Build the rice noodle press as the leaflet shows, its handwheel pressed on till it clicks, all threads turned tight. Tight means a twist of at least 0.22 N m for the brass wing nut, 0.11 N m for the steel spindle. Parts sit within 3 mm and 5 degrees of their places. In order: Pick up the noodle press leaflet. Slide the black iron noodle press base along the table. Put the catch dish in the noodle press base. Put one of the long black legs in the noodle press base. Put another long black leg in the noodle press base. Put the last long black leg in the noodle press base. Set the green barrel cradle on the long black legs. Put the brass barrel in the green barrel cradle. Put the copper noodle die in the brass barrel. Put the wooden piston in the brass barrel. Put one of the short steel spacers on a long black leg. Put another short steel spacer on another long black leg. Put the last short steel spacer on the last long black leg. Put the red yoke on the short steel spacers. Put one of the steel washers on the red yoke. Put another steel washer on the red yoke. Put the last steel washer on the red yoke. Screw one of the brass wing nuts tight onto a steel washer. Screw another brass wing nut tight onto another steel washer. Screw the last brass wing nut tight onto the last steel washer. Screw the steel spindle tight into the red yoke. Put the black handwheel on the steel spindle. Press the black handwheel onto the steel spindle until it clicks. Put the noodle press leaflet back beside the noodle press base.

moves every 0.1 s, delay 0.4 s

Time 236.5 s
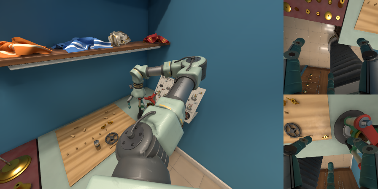C532 R494611383501600500598499518099t500438647i548527647m452528647e554532351 L393577245500600500511500599142t500582647i571459647m429459647e403525176 E416532

R500538493500497500500t500509500i489494500m511494500e488518511
R500527496t500512500i490494500m510494500e492514508
R501515498t500512500i495497500m505497500e495508505
Rt500512500i497498500m504498500
Rt500504499i495497498m505497498
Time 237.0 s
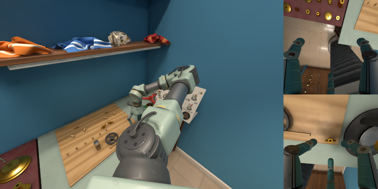C532 R492637375500600500593500536066t500452647i533519647m467519647e551543355 L393577245500600500511500599142t500582647i571459647m429459647e403525175 E416532

Rt500514495i480489491m520488491
Rt500504500i499499500m501499500
Rt500513497i488493495m512493495
Rt500498502i510506504m490506504
hold
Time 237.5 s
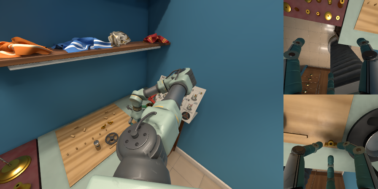C532 R492643374500600500593500537040t500467646i522513646m478513646e550546357 L393577245500600500511500599142t500582647i571459647m429459647e403525175 E416532

hold
Rt500498501
hold
hold
hold
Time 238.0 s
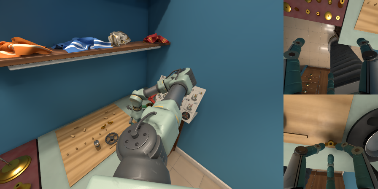C532 R492643374500600500593500537035t500473646i522513646m478512646e550546357 L393577245500600500511500599142t500582647i571459647m429459647e403525175 E416532

hold
hold
R500510499
R500520500
R500526500
R500523500
R500515499
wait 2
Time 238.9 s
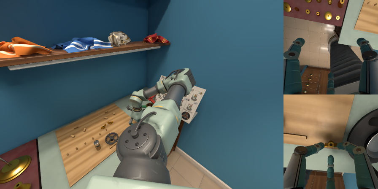C532 R492646374500600500593500537040t500472647i524514646m476514646e548548358 L393577245500600500511500599142t500582647i571459647m429459647e403525176 E416532

Rt500504500i497498500m503498500
Rt500512500i490494500m510494500
Ri490494500m510494500
Rt500503499i496497499m505498499
Rt500507497i490494496m510495496
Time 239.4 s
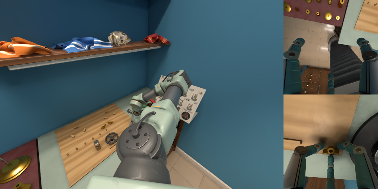C532 R492652375500600500593500537040t500472647i524514646m476514646e546550360 L393577245500600500511500599142t500582647i571459647m429459647e403525175 E416532

Rt500508497i490495495m510494495
R501497499t500508497i490495495m511494495
R501494499t500507497i490495495m512494494
R501489499t500508496i488495494m513493493
R501483499t500509496i487494494m513493493
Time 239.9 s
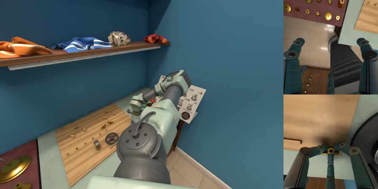C532 R492653375500600500593500537019t500483646i515508646m485509646e546550360 L393577245500600500511500599142t500582647i571459647m429459647e403525175 E416532

R501480499i486494493m514492492e505496496
R501484499
hold
hold
hold
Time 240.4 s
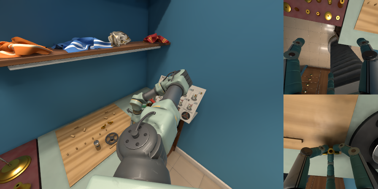C532 R492650374500600500593500537016t500485645i514507645m486508646e547549359 L393577245500600500511500599142t500582647i571459647m429459647e403525175 E416532

hold
hold
R503488502
R506475506t500509496m515493492
R511458511500498500500
R515446515500495500500e516477485
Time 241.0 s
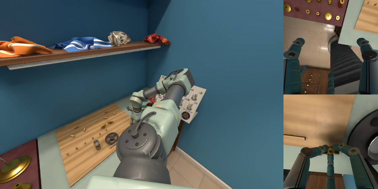C532 R492646375500600500593500537015t500485645i514507645m486508646e548548358 L393576245500600500511500599142t500582647i571459647m429459647e403525175 E416532

R518436521500490500500
R519431525500484500500
R520431530500479500500
R520433534500474500500e499468489
R522437540500471500500e495473493
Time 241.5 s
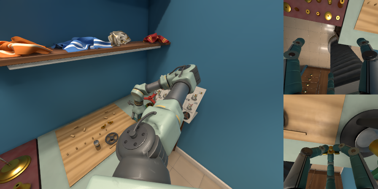C532 R495633379500600500592500540015t500485645i514507645m486508646e552542355 L393577245500600500511500599142t500582647i571459647m429459647e403525175 E416532

R525442545500469500500i486495493m515493492
R531451550500469500500
R537461553500469500500
R541474553500471500500
R542485551500474500500
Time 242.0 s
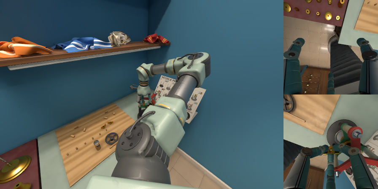C532 R504605393500600500573500568015t500485645i514507645m486508646e555528348 L393577245500600500511500599142t500582647i571459647m429459647e403525176 E416532

R539497543501480500500
R533505535501487500500
R522512522501493500500
R513514512
R506510504
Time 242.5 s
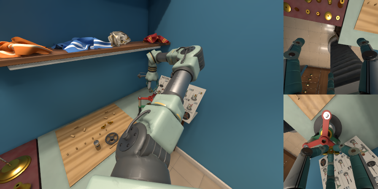C532 R519592415500600499540501592015t500486645i514508645m486508646e548523351 L393577245500600500511500599142t500582647i571459647m429459647e403525175 E416532

hold
R502500499
hold
Ri485496493m515494492
hold
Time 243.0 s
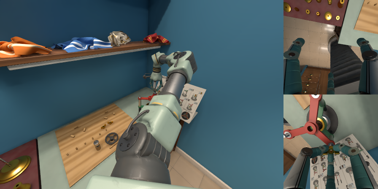C532 R526597423500600500532501595015t500486645i514508645m486508646e544528355 L393577245500600500511500599142t500582647i571459647m429459647e403525175 E416532

R500501499
R500503498
R501505498
R501505498e500507503
R501505499e500508503
R501504499
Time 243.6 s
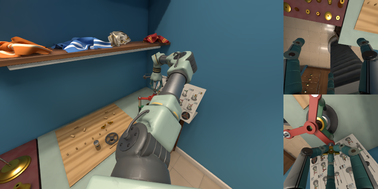C532 R527598423500600500532500595015t500486645i514508646m486509646e545529355 L393577245500600500511500599142t500582647i571459647m429459647e403525175 E416532

R501504499
R501504499
R501505499
R501505499
R501503499
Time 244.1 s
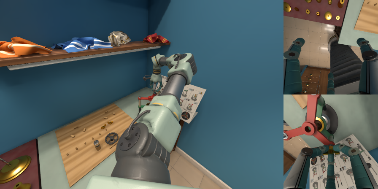C532 R526600423500600500532500595015t500486645i514508646m486509646e545531356 L393577245500600500511500599142t500582647i571459647m429459647e403525175 E416532

R501498499
hold
hold
hold
hold
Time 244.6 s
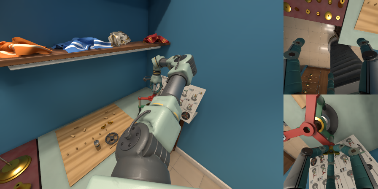C532 R527602424500600500532500595015t500486645i514508645m486509646e546532356 L393577245500600500511500599142t500582647i571459647m429459647e403525176 E416532

hold
R501500499
R502501499500502500500
R502501500500514500500
R501501500500530500500
R501501500500548500500t500508496m516494492
R501501500500560500500
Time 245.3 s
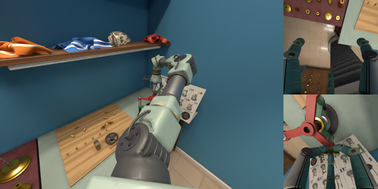C532 R527602423500600500532500595015t500486645i514508645m486509646e546532356 L393577245500600500511500599142t500582647i571459647m429459647e403525175 E416532

R501501500500567500500e498503502
R502501500500570500500
R502500500500571500500
R502500500500571500500e498503503
R502501500500571500500
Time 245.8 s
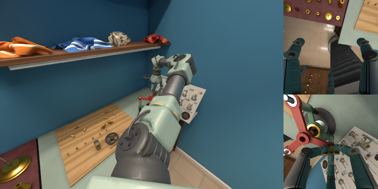C532 R527602424500600500570500572015t500486645i514508645m486509646e545531356 L393577245500600500511500599142t500582647i571459647m429459647e403525176 E416532

R502501500500571500500
R503500500500571500500
R503500500500571500500e499504502
R503500499500571500500
R503500499500571500500t500507497i484497493m515494493
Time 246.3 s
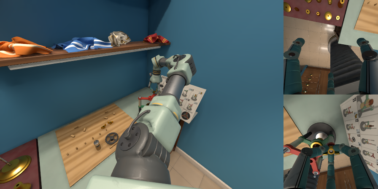C532 R527602424500600500598500479015t500486645i514508645m486509646e545532356 L393577245500600500511500599142t500582647i571459647m429459647e403525176 E416532

R503500499500571500500
R503500499500571500500
R502501498500571500500e499503502
R502501498500571500500
R502501498500571500500
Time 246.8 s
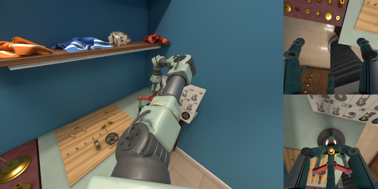C532 R527602424500600500533500406015t500486645i514508645m486509646e545532356 L393577245500600500511500599142t500582647i571459647m429459647e403525176 E416532

R502500498500571500500
R501500498500571500500e499503502
R501501498500571500500
R501501498500571500500m516493491
R501501498500571500500
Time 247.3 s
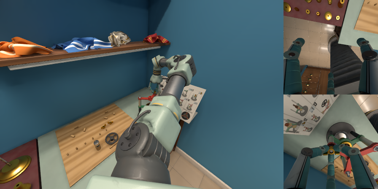C532 R527602424500600500437500422015t500486645i513509646m486509646e545532356 L393577245500600500511500599142t500582647i571459647m429459647e403525176 E416532

R500501498500571500500e499503502
R500500499500571500500
R500500499500571500500
R500501499500569500500
R500501499500561500500
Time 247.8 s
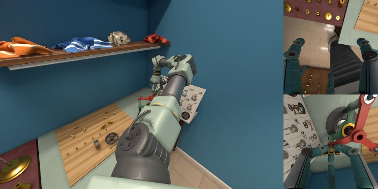C532 R527602424500600500401500513015t500487645i514509646m486509646e546532356 L393577245500600500511500599142t500582647i571459647m429459647e403525176 E416532

R501501499500549500500e499504502
R501500500500531500500
hold
hold
hold
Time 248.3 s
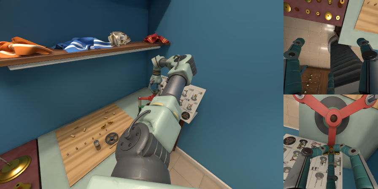C532 R527602424500600500457500590015t500486645i514508646m486509646e546532356 L393577245500600500511500599142t500582647i571459647m429459647e403525176 E416532

hold
R501499499
hold
Rt500506497i483498492m515493492
hold
Rt500504498i490498496m509496496
Rt500501500i498500500m502499500
Rt500499500i501501500m499501500
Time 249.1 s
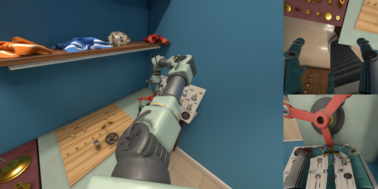C532 R527602423500600500483500598015t500486645i514508646m486509646e546532356 L393577245500600500511500599142t500582647i571459647m429459647e403525176 E416532

Rt500498500i502501500m498501500
Rt500497500i503502500m497502500
Rt500497500m498502500
Rt500497500i502502500m499501500
Rt500499500i501502500
R501493499
